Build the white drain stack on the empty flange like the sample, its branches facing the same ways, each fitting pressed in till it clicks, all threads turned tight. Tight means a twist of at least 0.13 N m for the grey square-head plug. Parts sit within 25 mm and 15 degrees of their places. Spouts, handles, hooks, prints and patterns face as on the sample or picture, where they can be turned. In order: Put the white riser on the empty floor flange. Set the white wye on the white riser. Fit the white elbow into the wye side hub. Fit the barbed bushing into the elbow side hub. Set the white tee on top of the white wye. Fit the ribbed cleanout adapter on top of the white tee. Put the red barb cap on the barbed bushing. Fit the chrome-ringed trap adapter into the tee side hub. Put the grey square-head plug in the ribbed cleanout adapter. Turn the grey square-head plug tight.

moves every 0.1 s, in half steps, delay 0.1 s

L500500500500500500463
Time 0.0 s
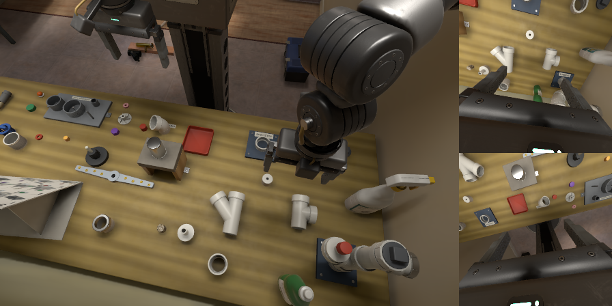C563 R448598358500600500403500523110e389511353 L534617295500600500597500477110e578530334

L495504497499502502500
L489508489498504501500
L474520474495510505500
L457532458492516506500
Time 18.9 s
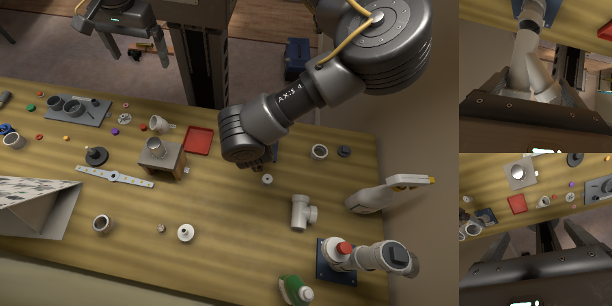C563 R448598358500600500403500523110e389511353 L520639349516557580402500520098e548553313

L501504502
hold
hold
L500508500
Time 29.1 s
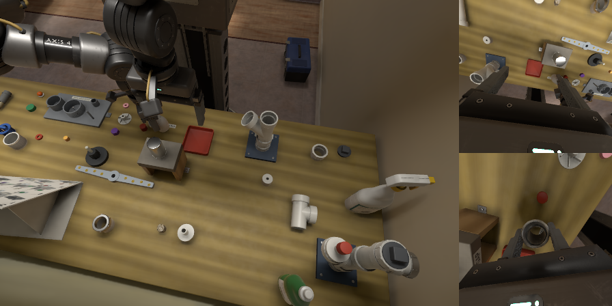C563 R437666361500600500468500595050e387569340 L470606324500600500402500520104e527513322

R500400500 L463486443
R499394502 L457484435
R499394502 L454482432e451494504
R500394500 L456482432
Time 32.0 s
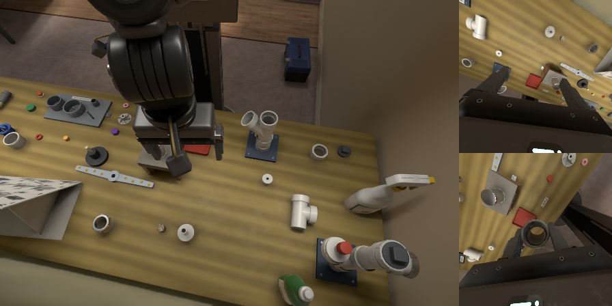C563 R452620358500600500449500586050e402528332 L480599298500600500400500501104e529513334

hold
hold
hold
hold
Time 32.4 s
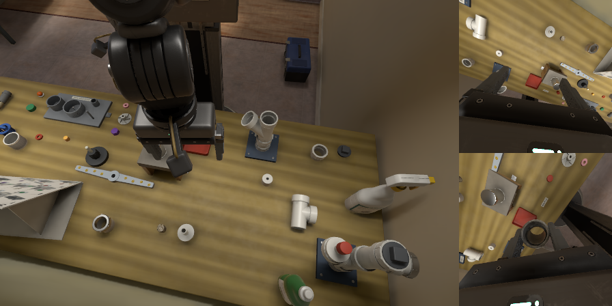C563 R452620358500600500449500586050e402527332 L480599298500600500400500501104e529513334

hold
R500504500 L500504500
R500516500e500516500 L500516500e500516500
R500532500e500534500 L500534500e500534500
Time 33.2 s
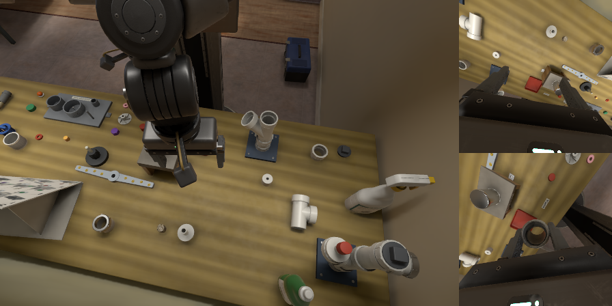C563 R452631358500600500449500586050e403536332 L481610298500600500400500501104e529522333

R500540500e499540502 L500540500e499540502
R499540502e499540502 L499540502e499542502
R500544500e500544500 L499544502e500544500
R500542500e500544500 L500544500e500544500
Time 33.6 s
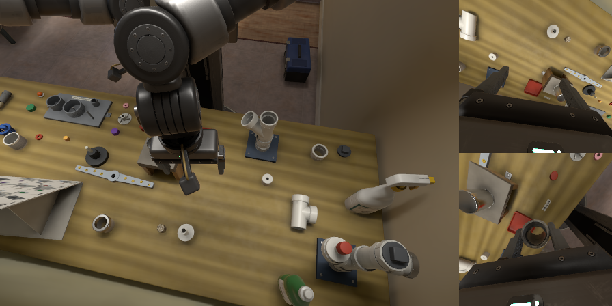C563 R452639358500600500449500586050e403545332 L480618298500600500400500501104e529530333

R500536500e497538501 L500536500e501540503
R500520500e496522504 L500520500e500526504
hold
hold
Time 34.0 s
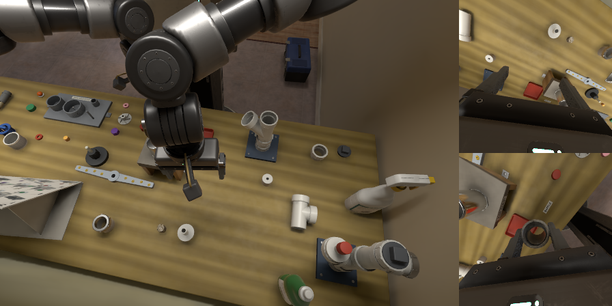C563 R452645358500600500449500586050e402552332 L481624297500600500400500501104e529538333

hold
hold
hold
R503498499501506498500
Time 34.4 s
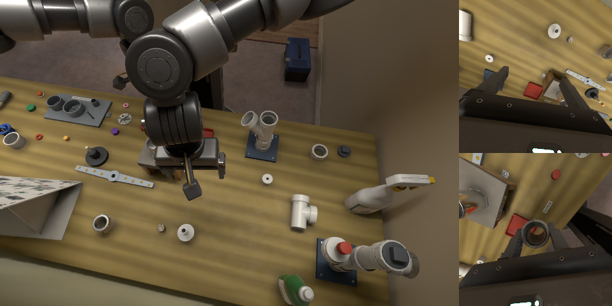C563 R452645358500600500449500586050e402552332 L481624298500600500400500501104e529538333

R506496501499514497500
R511494501498526495500
R513494500499534493500
R515492496500538491500
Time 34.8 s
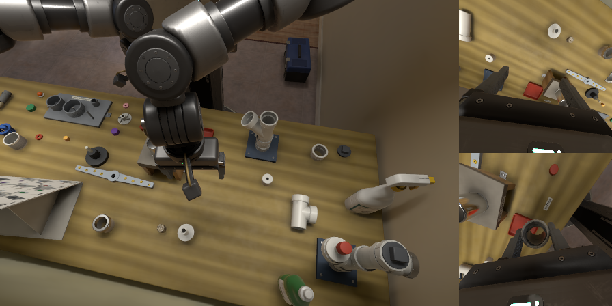C563 R453644358502600499460502592050e402552332 L480624298500600500400500501104e529538333

R515492496500540491500
R517490497500540491500
R519490498502540492500
R519490498503540490500
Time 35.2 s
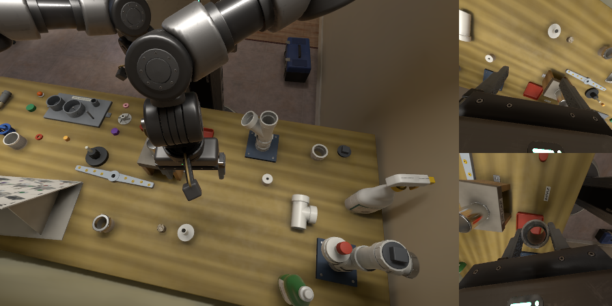C563 R456643357508600498486503599050e401552332 L480624298500600500400500501104e529538333

R519490498503542490500
R519490498503540490500
R520490496503540490500
R520490496504540491500
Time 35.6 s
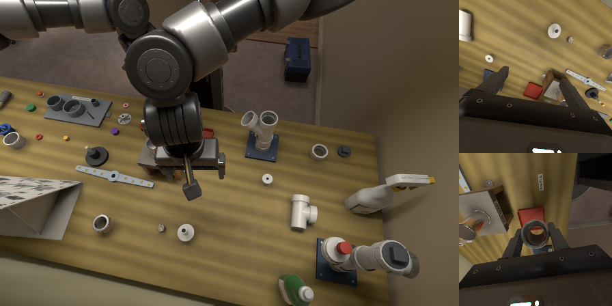C563 R460641357513599497514501599050e400552332 L480624298500600500400500501104e529538333

R519490498504540491500
R519490498505540489500e498494504
R519490498505540489500
R520490496507540490500
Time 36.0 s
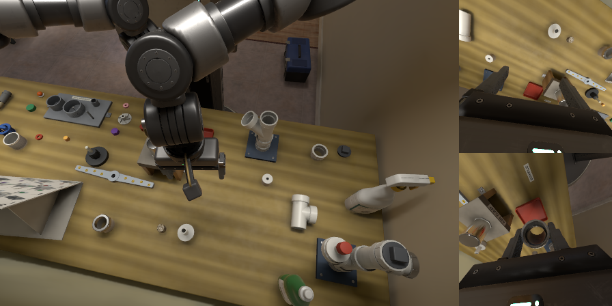C563 R464639356519598496540496591050e400552332 L481624298500600500400500501104e529538333

R521490497507540490500
R520490496507538490500
R520490496508538488500
R520490496508538488500
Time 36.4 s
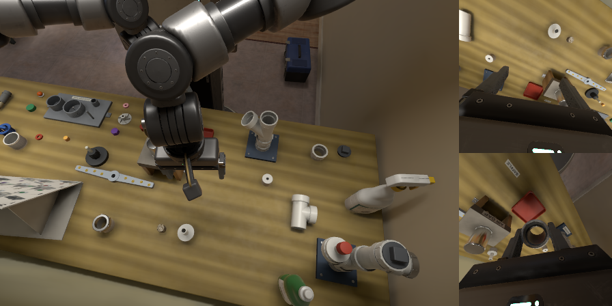C563 R467637356523597495560489579050e400552332 L481624298500600500400500501104e529538333

R519490498510540489500
R521490499510538489500
R521490497510538489500
R521490497510538489500
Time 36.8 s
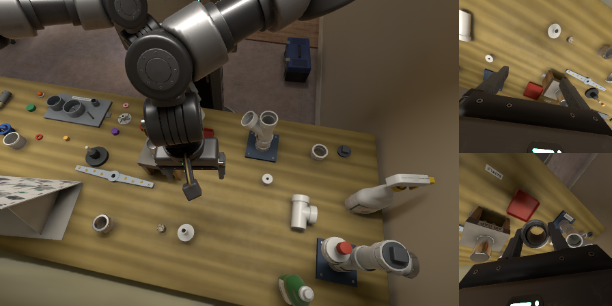C563 R472635355530595494579479557050e399552332 L481624298500600500400500501104e529538334

R521490497512538490500
R521490497512538488500
R520492496512538488500
R520492496512538488500
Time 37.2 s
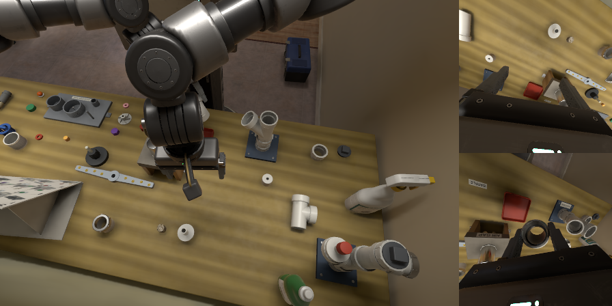C563 R476633354535593493589469532050e400553332 L481624298500600500400500501104e529538334

R520492496512536488500e504500502
R521490497512536488500
R521490497514538489500
R521490499515538487500
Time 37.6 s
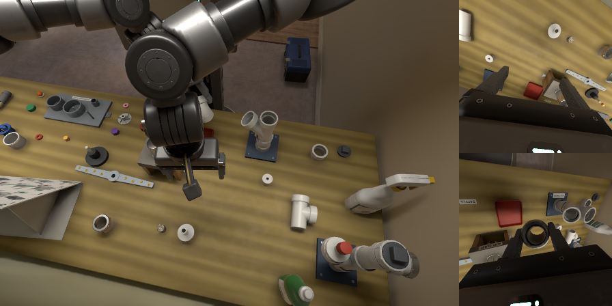C563 R480632353540591492591460506050e400554331 L481624298500600500400500501104e529538334

R521492497515536487500
R521492497517536488500
R521492497517536488500
R521492497517536488500
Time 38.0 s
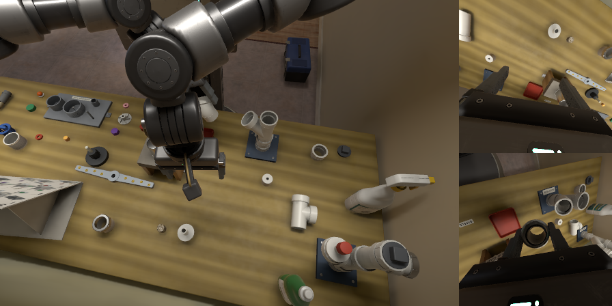C563 R484630353545589491587454482050e400555331 L480624298500600500400500501104e529538334

R521494497517534488500
R520494496518534486500
R520492496518534486500
R521492497520534487500
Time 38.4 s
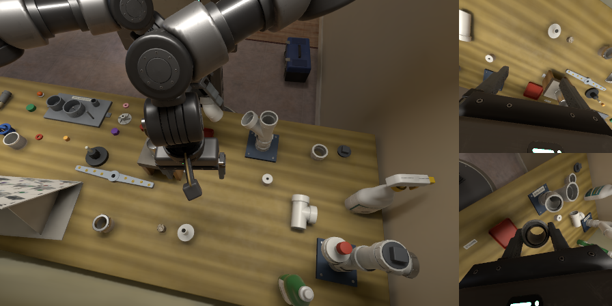C563 R488629352550586490574451453050e401557330 L481624298500600500400500501104e529538334

R521494497520534487500
R521494497520534487500
R521494497520534487500
R521496497520534487500e504506497
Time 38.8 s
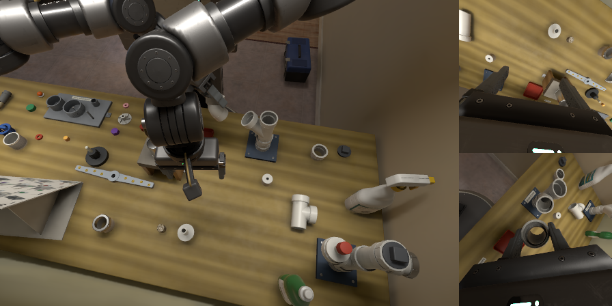C563 R493628352555583489556454431050e402560330 L481624298500600500400500501104e529538334

R521498497522534486500
R520498496522532486500
R521496497522532486500
R520498496522532486500
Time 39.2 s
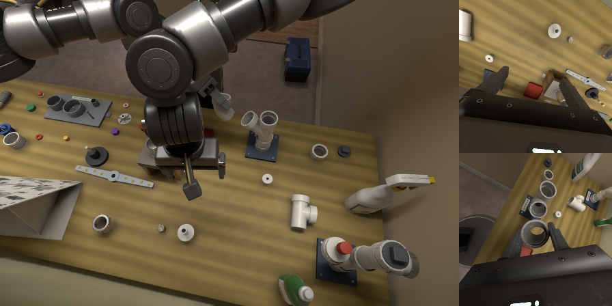C563 R497627351560579488535461415050e403562329 L481624298500600500400500501104e529538334

R521500497524532487500
R521500497524530487500
R520500496522530486500
R519502498525530486500
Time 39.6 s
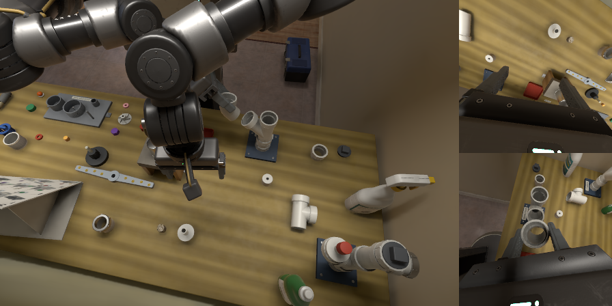C563 R500627350563576487515472405050e404566328 L481624298500600500400500501104e529538334

R519504498525530486500
R517506497525530486500
R515506496524528487500
R513506497521522490500
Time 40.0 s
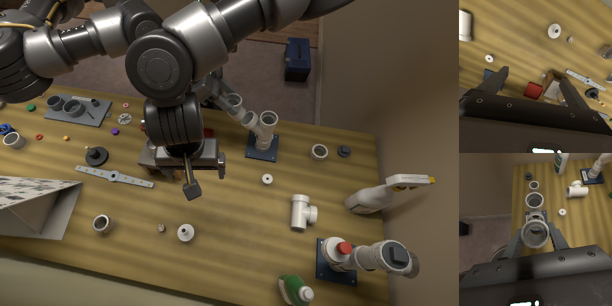C563 R504628350568572486490491401050e405572327 L481624298500600500400500501104e529538334

R510504498512516493500
R504502500507508495500
hold
hold
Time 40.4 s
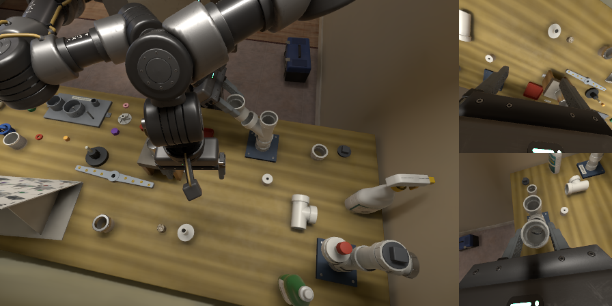C563 R506629349570570486480500402050e405576327 L481624298500600500400500501104e529538334

hold
R504506500
R512512499502502501500
R514514498
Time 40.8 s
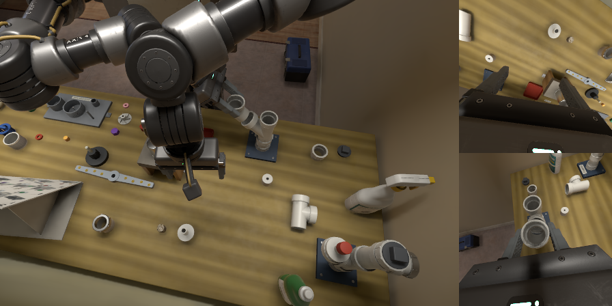C563 R507630349570570486480500402050e405576327 L480624298500600500400500501104e529538334

R514514498
R513514497
R512514499
R507510499
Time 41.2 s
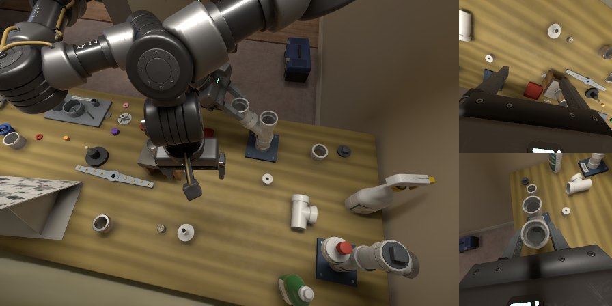C563 R509632348570570486479501402050e407579327 L481624298500600500400500501104e529538334

hold
hold
hold
R504506500
R512512499
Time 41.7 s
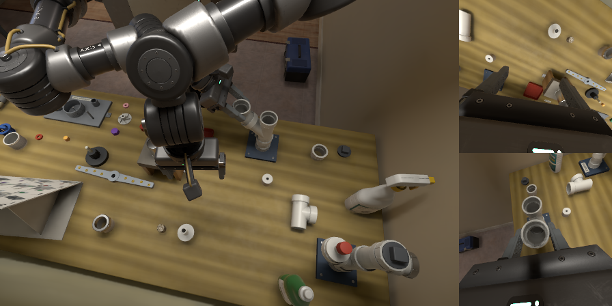C563 R510633348570570486479501402050e408580327 L481624298500600500400500501104e529538334

R519516498e517506502
R521518497
R527522495
R527524495
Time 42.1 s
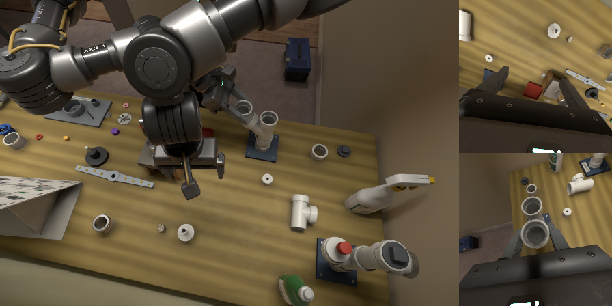C563 R512634348570570486479501402050e410580327 L480624298501600500400501501104e529538333

hold
R524524496
R519520498 L513502497
R512514499
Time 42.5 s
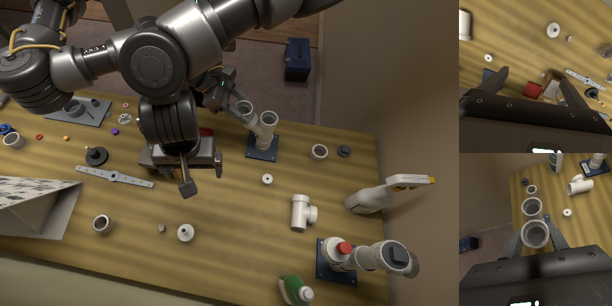C563 R512634348570570486479501402050e410581327 L479624298501600500400501501104e529538333

R506510501
R500506500 L504500497
R499506502
hold
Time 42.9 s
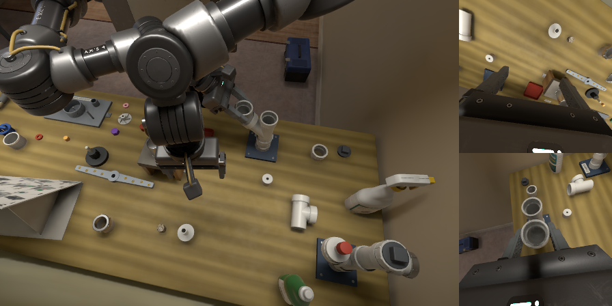C563 R512634348570569486479501402050e409581327 L481624298500600500400500501104e530538334

hold
R500500500500500500500 L500500500 B500500500
hold
hold
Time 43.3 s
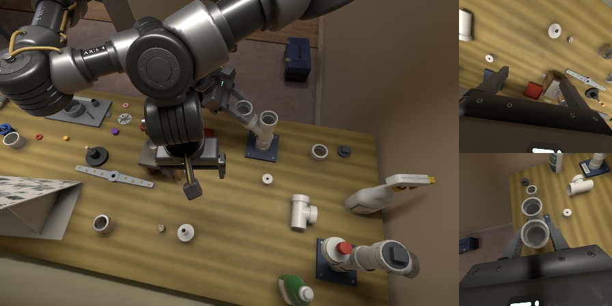C563 R512634348571569486479501402050e409581327 L481624298500600500400500501104e529538334

hold
R500500500500500500510 L497500501500500500460
R500500500500500500506 L500500500500500500460
L500500500500500500460
hold
